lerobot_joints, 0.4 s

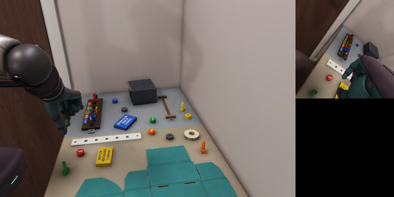R joints -13 -8 2 124 41 66 -108, 288 177 148, 6 1 -100, -24 97 -1, 12, tips 15 28 124, 15 65 126, 6 43 74, -10 40 66, -22 39 60. Torso joints 600. Base. Camera 605 -289 483, -16 88 -45, 99 17 -3
{"j1.pos": -13.2, "j2.pos": -8.1, "j3.pos": 1.6, "j4.pos": 124.3, "j5.pos": 40.9, "j6.pos": 65.8, "j7.pos": -108.2, "grip.pos": 12, "thumb_x.pos": 14.8, "thumb_y.pos": 27.8, "thumb_z.pos": 124.0, "index_x.pos": 15.4, "index_y.pos": 65.4, "index_z.pos": 125.6, "middle_x.pos": 6.1, "middle_y.pos": 43.3, "middle_z.pos": 73.9, "ring_x.pos": -10.2, "ring_y.pos": 39.9, "ring_z.pos": 66.3, "little_x.pos": -21.6, "little_y.pos": 39.5, "little_z.pos": 59.6, "t1.pos": 599.6, "forward.pos": 0.0, "left.pos": 0.0, "turn_left.pos": 0.0}

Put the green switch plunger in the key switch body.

{"j1.pos": -22.9, "j2.pos": -7.2, "j3.pos": -11.3, "j4.pos": 126.3, "j5.pos": 38.8, "j6.pos": 67.2, "j7.pos": -110.4, "grip.pos": 11, "thumb_x.pos": 14.8, "thumb_y.pos": 27.3, "thumb_z.pos": 124.1, "index_x.pos": 15.2, "index_y.pos": 65.4, "index_z.pos": 125.5, "middle_x.pos": 6.1, "middle_y.pos": 43.0, "middle_z.pos": 73.7, "ring_x.pos": -10.3, "ring_y.pos": 40.0, "ring_z.pos": 65.6, "little_x.pos": -21.0, "little_y.pos": 39.6, "little_z.pos": 58.8, "t1.pos": 599.9, "forward.pos": -0.1, "left.pos": 0.1, "turn_left.pos": 0.0}
